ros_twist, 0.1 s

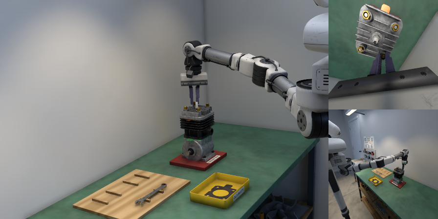R 838 -330 250, 0 0 -100, 85 53 0, 12. Base. Camera -61 1241 680, 54 -80 -25, -84 -55 -6

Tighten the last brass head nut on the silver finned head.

twist: {linear: {x: -0.009, y: -0.004, z: -0.001}, angular: {x: 0.00, y: 0.00, z: -2.11}}
gripper: {position: 0.000}
cmd_vel: {linear: {x: 0.000, y: 0.000}, angular: {z: 0.00}}
